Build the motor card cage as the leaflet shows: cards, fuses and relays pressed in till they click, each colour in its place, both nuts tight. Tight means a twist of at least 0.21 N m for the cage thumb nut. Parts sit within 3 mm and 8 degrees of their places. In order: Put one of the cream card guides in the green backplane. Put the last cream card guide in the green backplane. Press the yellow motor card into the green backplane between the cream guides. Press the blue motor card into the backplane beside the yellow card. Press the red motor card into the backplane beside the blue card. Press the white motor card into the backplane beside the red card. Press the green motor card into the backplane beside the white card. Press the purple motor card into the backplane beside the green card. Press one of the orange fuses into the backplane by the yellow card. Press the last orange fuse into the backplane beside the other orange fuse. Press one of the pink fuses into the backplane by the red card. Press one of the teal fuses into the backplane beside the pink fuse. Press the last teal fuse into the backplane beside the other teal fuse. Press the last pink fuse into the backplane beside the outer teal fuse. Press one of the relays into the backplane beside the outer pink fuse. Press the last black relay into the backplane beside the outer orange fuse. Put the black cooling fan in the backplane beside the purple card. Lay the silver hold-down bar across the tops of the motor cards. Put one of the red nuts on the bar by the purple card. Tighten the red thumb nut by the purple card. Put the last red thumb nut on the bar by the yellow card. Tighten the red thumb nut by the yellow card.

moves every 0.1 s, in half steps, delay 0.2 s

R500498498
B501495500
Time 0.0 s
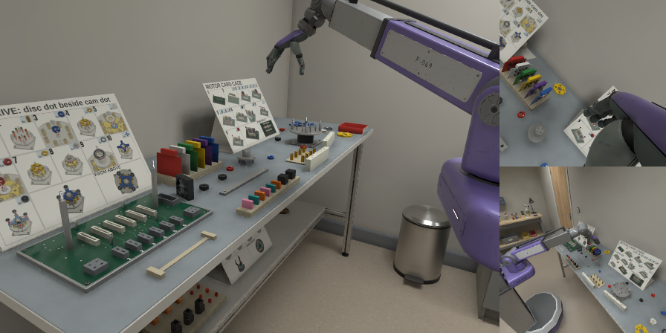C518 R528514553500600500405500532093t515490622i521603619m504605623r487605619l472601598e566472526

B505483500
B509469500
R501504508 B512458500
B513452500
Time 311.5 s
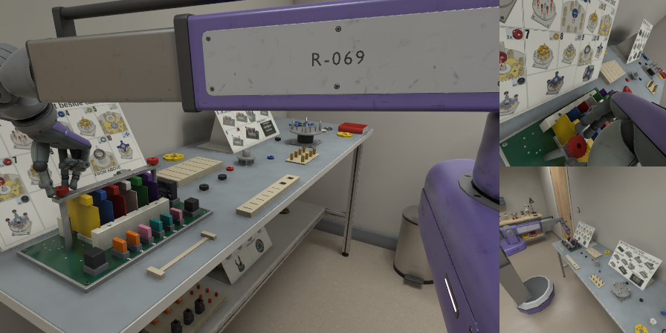C518 R411561403500600490506510599035t515522622i524572623m506572623r492529571l482531564e437506371

R502496500500386502500r500501503l501501502
R502496500500388502500r500501503l501501502
R502496500499388504500
R500496500499388504500
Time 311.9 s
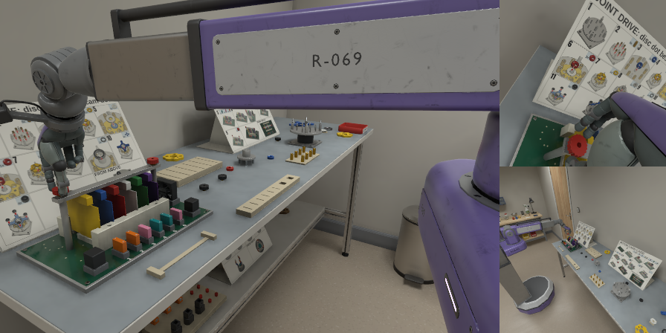C518 R411561402508600494429510570034t515523622i524572623m507572623r492531576l482532569e452506378

R500496498500386502500
R502498498498386502500
R502498500498386502500
R502496500498384500500
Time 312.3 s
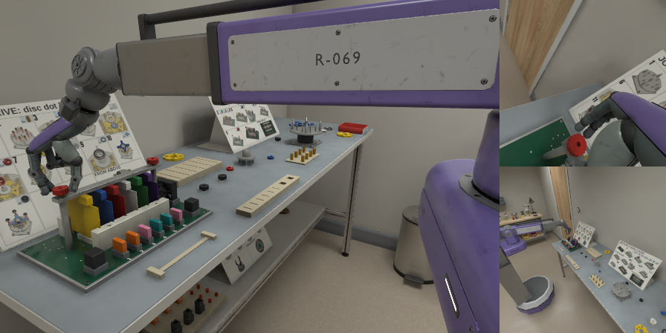C518 R411561402509600503402510484034t515523622i524572623m507572623r491532578l482532570e453506398

R502496498498384500500
R502498498498386500500
R504500499498388500500
R504500501498386498500
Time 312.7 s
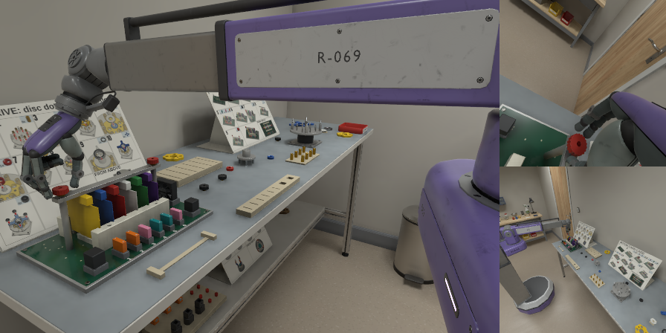C518 R411561402504600509448509415034t515523622i524572623m507572623r491532578l482532570e439506410

R504500501500386498500
R502500500500394498500
R502498498498432498500
hold
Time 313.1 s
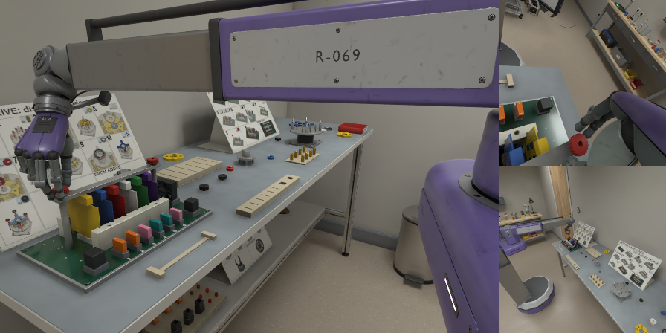C518 R411561402497600509519510402034t515523622i524572623m507572623r491532578l482532570e425507411

R502498500500496498500
hold
R502498500i500496499m500499500
R502498500500506500500t500504500i500492499m500496500
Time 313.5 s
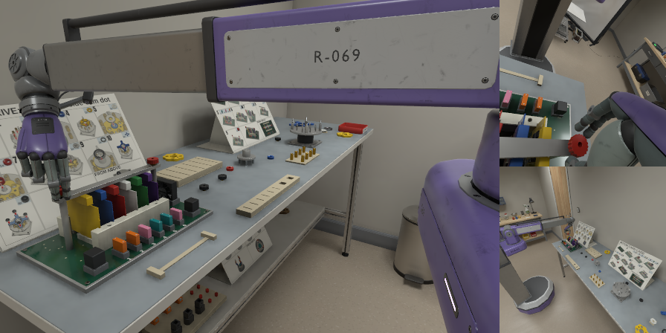C518 R411561402495600508547509412034t515523622i524572623m507572623r491532578l482532570e419507408

R502496500500510500500i500494500m500496500
R502496500500512500500m500496500
R502498500500512500500t500503500i500497500m500496500
R502498500500512500500t500503500i500501500m500496500
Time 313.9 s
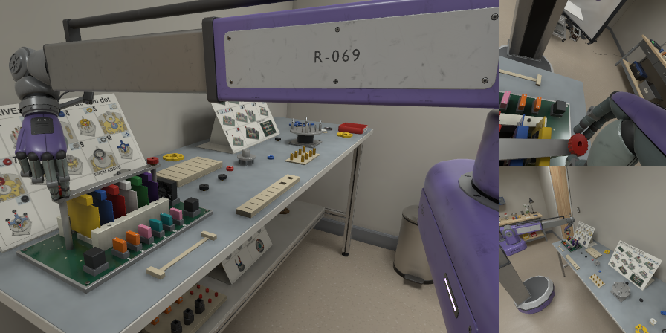C518 R411561402496600508544509411027t515526621i524566623m507569623r491532578l482532570e419507409

R502498500500516500500t500501500i500501500m500501500
R502498500500538500500t501505499i499495499m500497499r500499499l501500500
R502500500500564500500t501512496i499491498m499493497r500499496l501499496
R502498500500588502500t501512496l502499496
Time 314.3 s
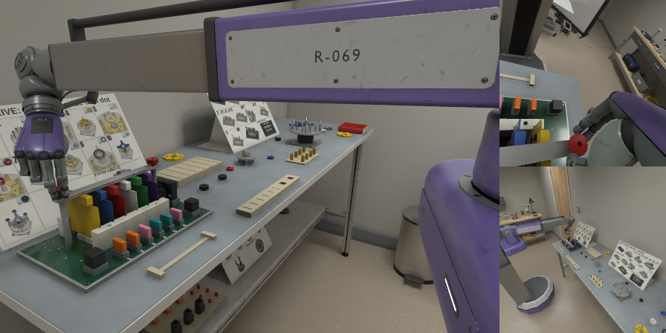C518 R411561402497600508534509406025t515527622i524567623m507567623r491532578l482532570e421507410

R500498500500604502500t502513496i499492499m499493498r500499496l502499496
R500498500500610502500t502514495i498491498m500492497r500499496l502500496
R500498502500610502500t503515495r500499496l501499496
R500498502500612502500r500499496l501499496
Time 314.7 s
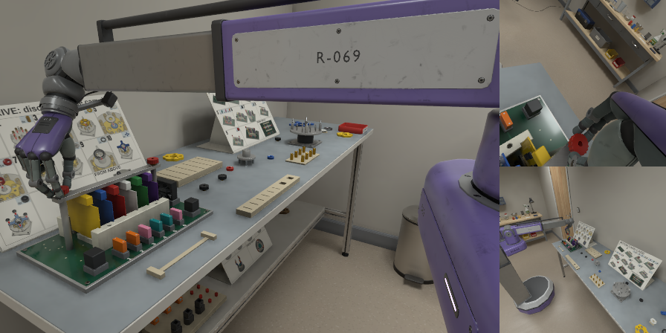C518 R411561402504600508464509407020t515529621i524564623m506565622r492530574l483531566e439507410

R500498502500612502500r500499496l500499496
R502498502502612502500
R502496502502610502500t501516495r500499496l500500498
R502496502502612500500
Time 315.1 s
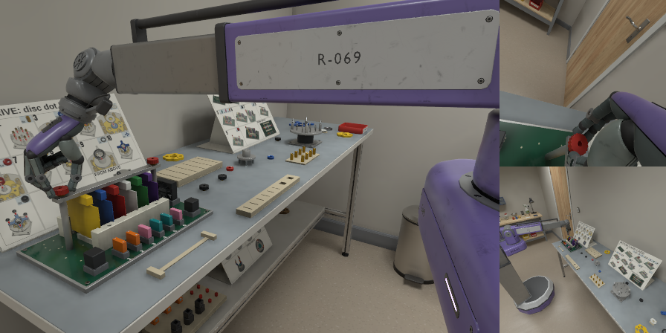C518 R411561402509600503411509456020t515529621i524564623m506564622r492529570l484530561e450507402

R502498502502610500500r500500496l501501498
R502498502502610500500
R504498502502612500500
R503498504502612500500r500500497
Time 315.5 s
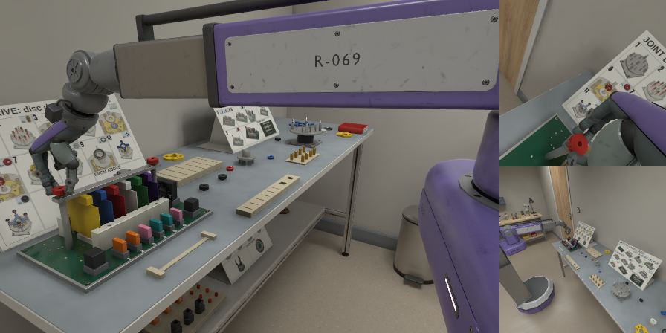C518 R411561402509600495407510537020t515529621i524564623m506564622r492528567l483530558e456507386

R503498504502612498500
R504498502502612496500
R504498502502612496500
R504498502502612498500
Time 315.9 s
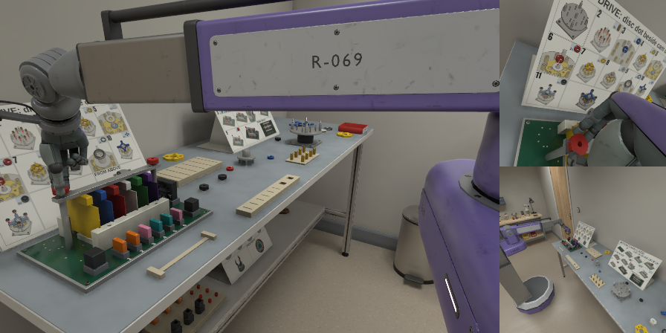C518 R411561402502599490465510593020t515529621i524564623m506564622r492528565l484531557e446507373

R506498503500612498500
R506498501498610498500
R504498501498612498500t503517494m500495498l500500501
R504498501499612496500
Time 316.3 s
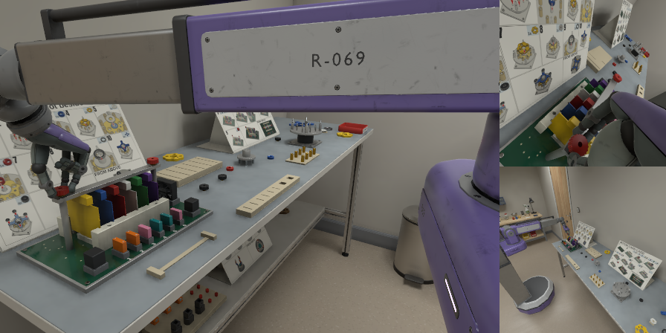C518 R411561402494600492546510588020t514528622i524563623m506564622r492528565l484531556e428507372

R504498501499604496500
R504496501498564498500
hold
hold
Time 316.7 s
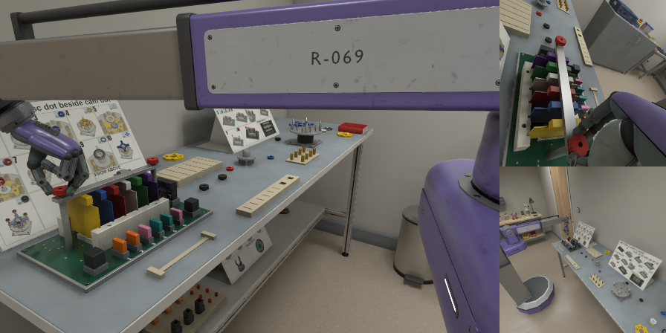C518 R411561402491600499597509520020t514529621i524563623m506565622r492528565l483531557e413507385

R504498501498500500500
hold
Rt504513496i499494499m500495499
R504496501498494500500t501504499i500498500m500498500r500500499
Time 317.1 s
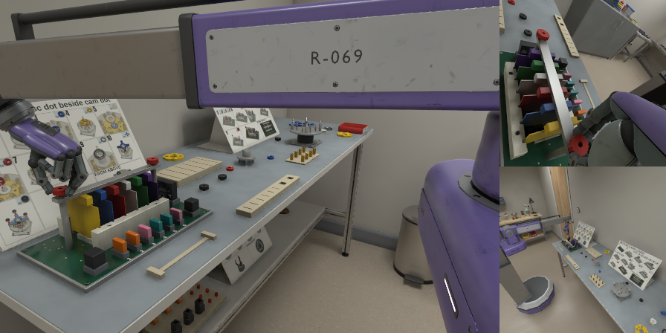C518 R411561402491600499598509516020t514529621i524563623m506565622r492528565l483531557e413507385

R504496501498490500500t499500500i500501500m500501500r500499500l500500499
R504498502500488500500t499500500r499500500l500500499
R502498502500482500500t500500499i500501500m500501500r500501500l500500501
R502498500500460500500i500501500m500502500r500501500l500500501
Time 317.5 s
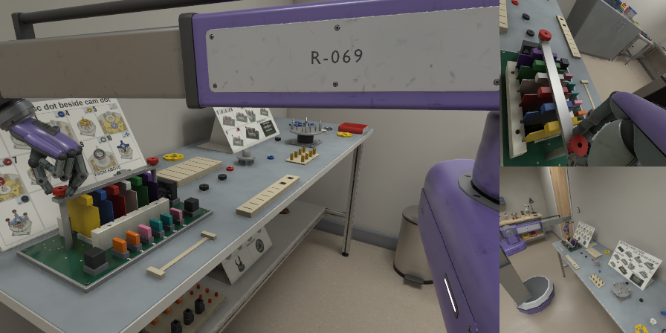C518 R411561402491600498597509520023t514527622i524564623m506565622r492528565l483531556e413507384

R502496500500436500500t500498500i500503500m500504500
R502494500502412500500t499496500i500504500m500504500
R502494502502396500500m500502500
R500496500502388500500t500498500i500504500m500501500r500500503l500500503
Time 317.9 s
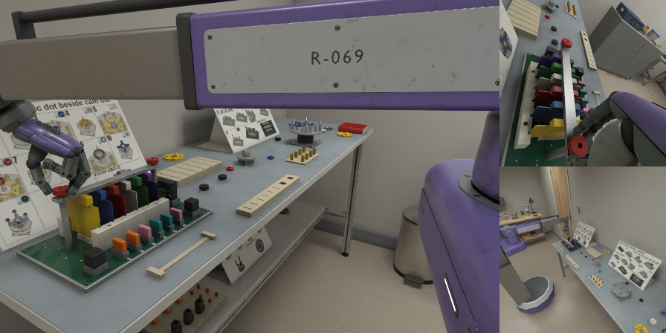C518 R411561403492600495588509547026t514525621i524566623m506568622r492529565l483531557e416507380

R500498500502388502500t501500500m500501500r500499505l500499506
R500498500502386502500m500502500r499502509l500501507
R500496500502386502500i500501500r499502507l500500507
R500496500500388502500i500501500r499502505l500502508
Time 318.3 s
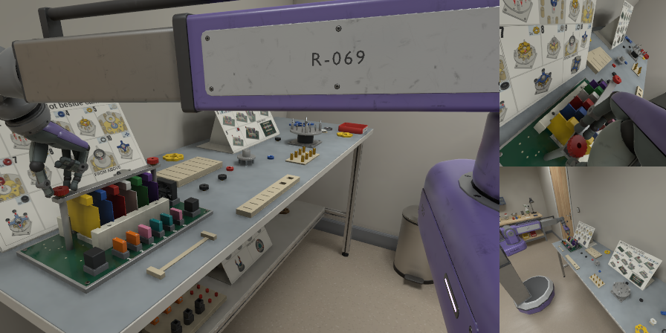C518 R411561403498600491526509596033t514522622i524571623m506570622r492529568l483530559e432506371

R502496500500388502500r500501503l500501503
R502498500499388504500r500501503l500501502
R500498498499388504500l500501502
R500496500499388504500l500501503
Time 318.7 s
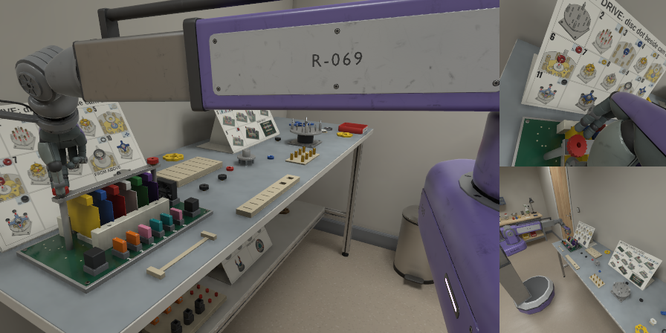C518 R411561403506599492445510583034t514523622i524572623m506572622r491531576l482531567e449506375

R502496500499386504500
R502496500500388502500
R500496500498388502500l500500501
R500496498498388502500
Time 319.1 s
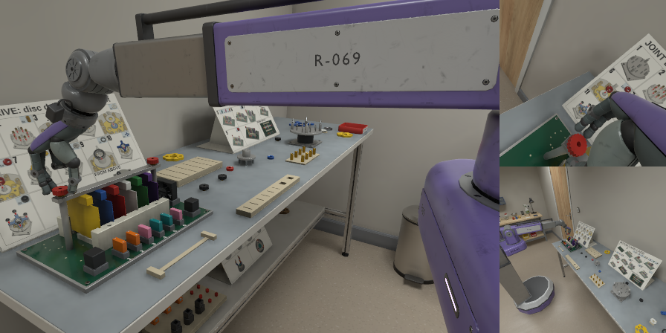C518 R411561402510600499401510514034t514523622i524572623m506572622r491532578l482532570e456506390

R502496498498386502500
R504496501498386500500
R502498500498388500500
R502500498498388498500
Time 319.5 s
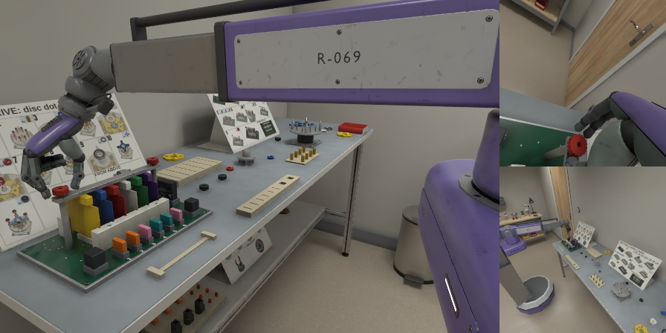C518 R411561402506600507425509435034t514523622i524572623m506572622r491532579l482532570e447506405

R504500499498386498500
R504500501498388498500
R504500501498396498500
R502498500500436498500
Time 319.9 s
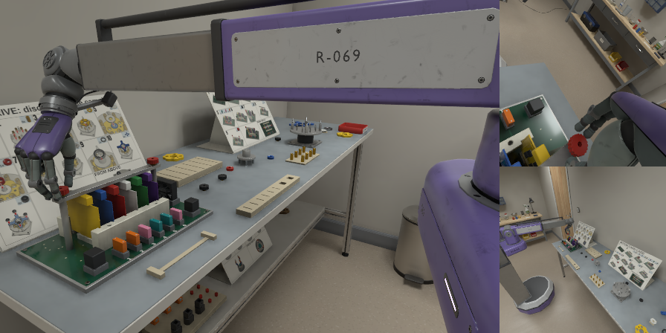C518 R411561402498600509509509401034t514523622i524572623m506572622r491532579l482532570e425507411

R500496500500476498500
R502496500
hold
Rt501501500i500499500
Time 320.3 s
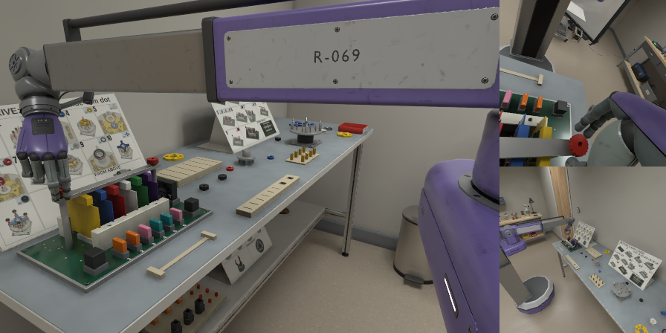C518 R411561402495600508547509412034t514523622i524572623m506572622r491532579l482532570e419507408

R502498500500504500500t501504500i500495500m500496500
R502498498500510500500
R502498498500512500500t500504500i500495500
R502498500500512500500t500503500i500495500m500496500
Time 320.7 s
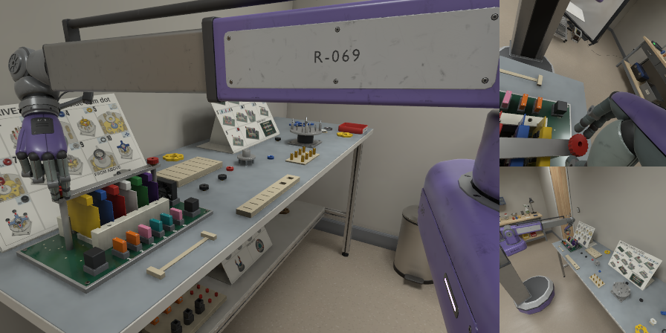C518 R411561402496600508545509411029t515525622i524569623m506570622r491532579l482532570e419507408

R502498500500512500500t500499501i500495500
R502498500500518500500i500498500m500496501
R502498500500538502500t500504499i499497500m500499500r500500499
R500498500500562502500t501512496i499494498m500496498r500499496l501500498
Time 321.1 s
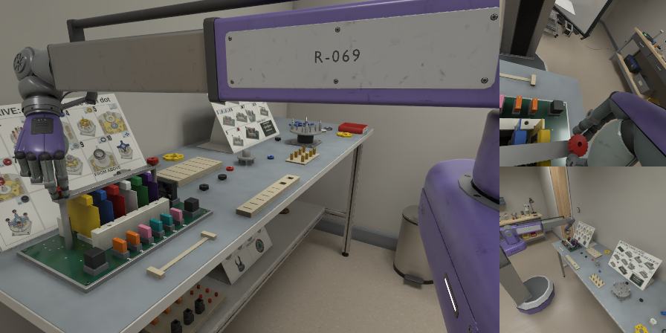C518 R411561402497600508536509407025t515526622i524565623m506566623r491532579l482532570e421507409

R500500500500588500500t502518494i498491498m499493496l501499496
R500498500500604500500i498490498m499492497r500499496l502499496
R500498500500610502500t502516495i498489497r500499496l501499496
R500498502500612502500r500499496l501499496
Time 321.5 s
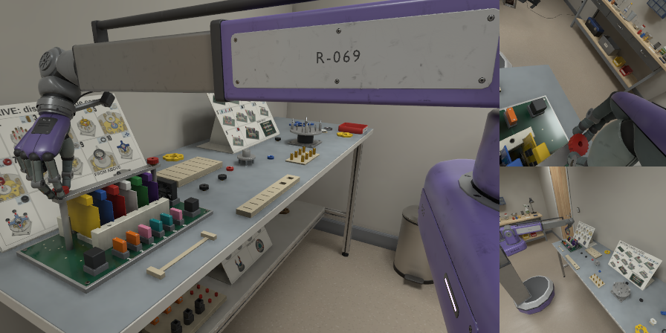C518 R411562402503600509474509404020t515529621i524564623m506565622r491531575l483531566e434507411

R500498502500610502500r500499496l501499496
R500498502500610502500r500499496l501500496
R501498504502610502500i498490498r500499496l501500497
R501498504502612502500r500499496l500500497
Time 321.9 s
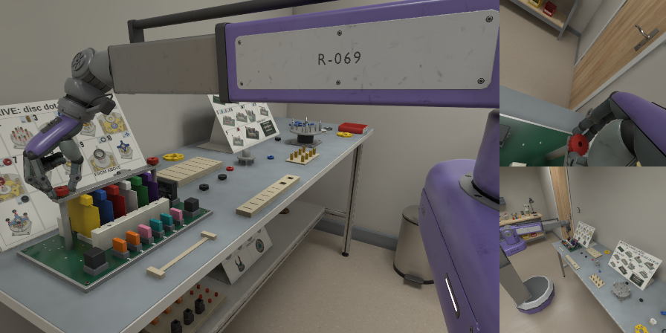C518 R411562402508600504416509447020t515529621i524563623m506564622r492530572l484530562e447507405

R501498504502610500500r500499496
R502498502500610500500
R502498502502612500500i498489497r500500496l500501499
R504498502502610500500
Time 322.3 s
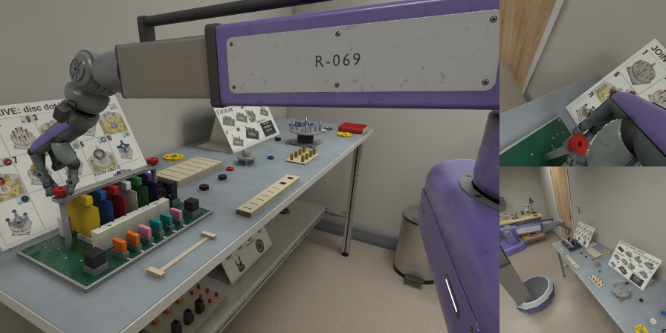C518 R411562402509600497404510527020t516529621i524564623m506564622r492528567l483530558e456507390

R504498502500610500500
R503498504500612500500
R506498503502612498500
R506498503500612498500
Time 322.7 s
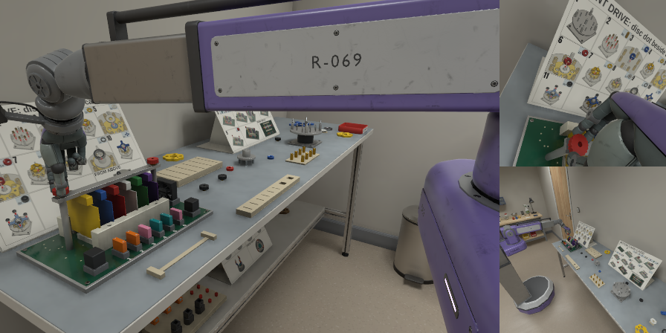C518 R411562402502600491466509593020t515528622i524563623m506564622r492528565l483531557e446507373

R506498503498612498500t501517494m500495498r500500498
R506498501498610498500
R506498501499612496500
R504498501498614498500
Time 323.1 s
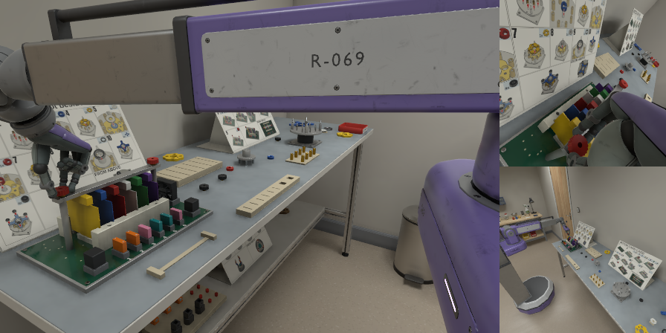C518 R411562403495600492537510593020t515528622i524563623m506564622r492528565l483531557e433507371

R504498499498614498500
R504498499496604498500
R504498499496564498500
R504498501496522499500
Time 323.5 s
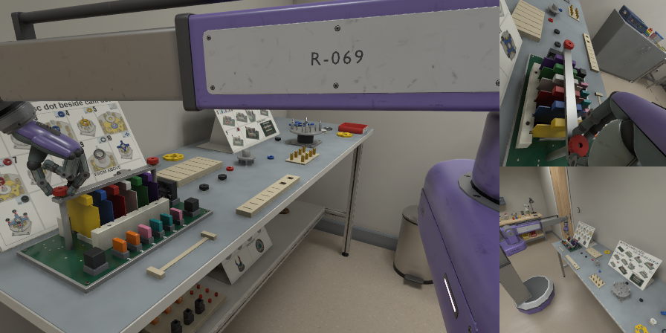C518 R411562402491600498593509534020t514528622i524563623m506564622r492528564l483531557e416507379

R504498499496504499500
hold
Rt503513496i499493499m500496499
R504498501498494500500t501505499i500498500m500499500r500500499
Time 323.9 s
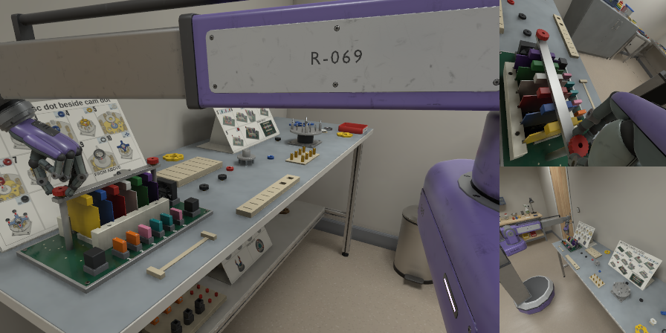C518 R411562403491600499598509516020t513528622i524562623m506564622r492528564l483531557e412507385

R504498501498490500500t499500500i500501500m500501500r500500501l501500500
R502498498500488502500t500499500r499500500l500500499
R502498500500482502500i500501500m500501500r500500499l499500500
R502498500500460500500t500500499i500501500m500502500r500500499l500500501
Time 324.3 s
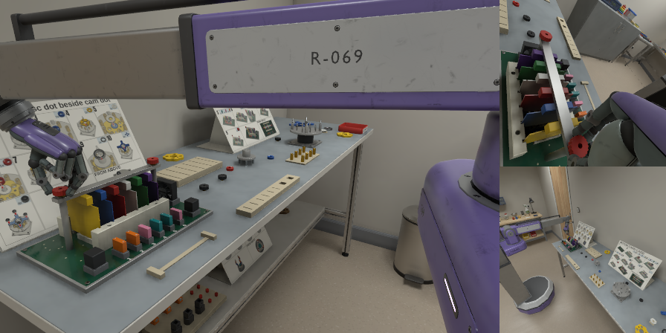C518 R411561403492600498598509520023t513526622i524563623m506565622r492528565l483531556e413507385

R502496500500436500500t499498500i500503500m500503500l500500501
R502496500500412500500t500496500i500507500m500505500r500500503l501500504
R502496502500394500500t501496500r500499505l500500505
R500496500500388500500t501499500i500505499m501503500r500502508l500500507
